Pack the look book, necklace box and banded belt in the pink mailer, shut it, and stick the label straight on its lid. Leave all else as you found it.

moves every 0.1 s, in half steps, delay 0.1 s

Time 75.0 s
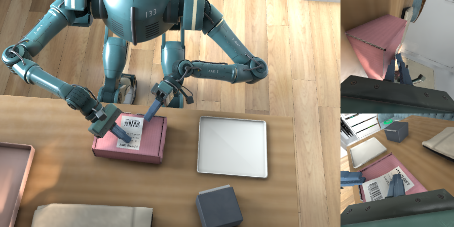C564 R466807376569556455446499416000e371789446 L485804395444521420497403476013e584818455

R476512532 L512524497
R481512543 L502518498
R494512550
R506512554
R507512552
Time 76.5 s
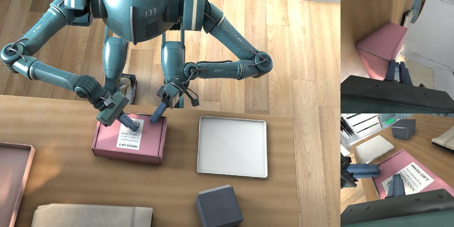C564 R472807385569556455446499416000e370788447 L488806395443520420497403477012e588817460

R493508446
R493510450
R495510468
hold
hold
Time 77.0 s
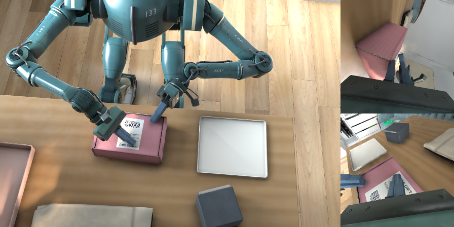C564 R470807374569556455446499416000e375789444 L488806395443520420497403477012e588817460

hold
R483480506 L507480494
R460452515502500502540 L515454493504498499540
R436434528500500500540 L534438487502500500540
R419442542500500502540 L551440479500500500540
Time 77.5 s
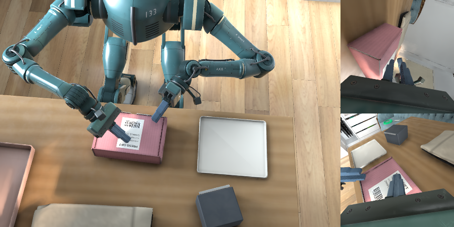C564 R465800376569557455446500416003e372787445 L490800394444521420497403476023e588814459

R412446548500500502540 L564442472500500500540
R412450548500500500540 L564446474500500500534
R423456543500500500540 L556456476
R438464534500500500536 L545468480
R467480519 L524482489
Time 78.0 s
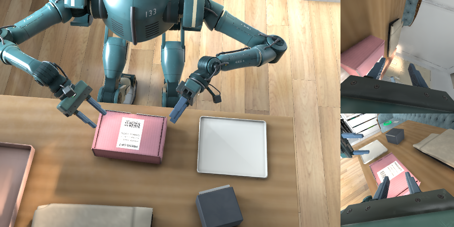C564 R443787388569557455445499416048e356784459 L506786387444521420497403476068e597800466

R489494506 L507494496
hold
hold
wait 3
L498502502
hold
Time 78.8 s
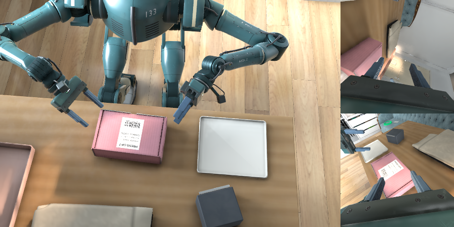C564 R440786390569557455445500416070e354783463 L508785386444521420497403476070e598799468

hold
hold
hold
hold
hold
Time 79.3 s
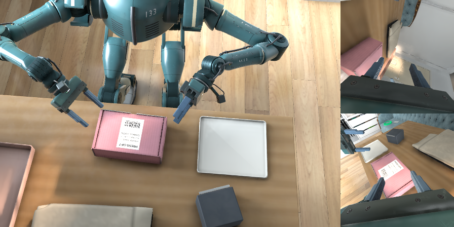C564 R440786390569557455445500416070e354783463 L508785386444521420497403476070e598799468

hold
hold
hold
hold
hold
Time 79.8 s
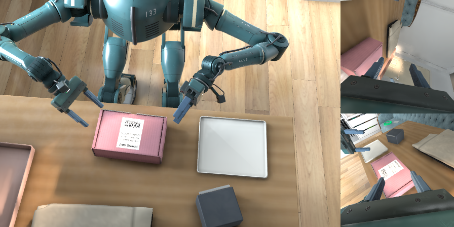C564 R440786390569557455445500416070e354783463 L508785386444521420497403476070e598799468

done
